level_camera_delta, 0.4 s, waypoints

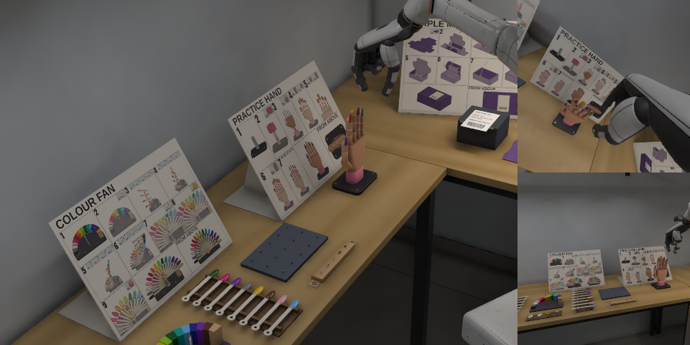R 251 917 1939, 0 100 1, -83 -1 56, 23, tips 21 36 177, 22 97 178, 9 62 105, -14 57 94, -31 55 84. Base. Camera 1200, -3 51 86, 100 6 0

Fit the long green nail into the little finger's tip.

R573490467499500499499t500500500i500500500m500500500r500500500l500500500 B500500500
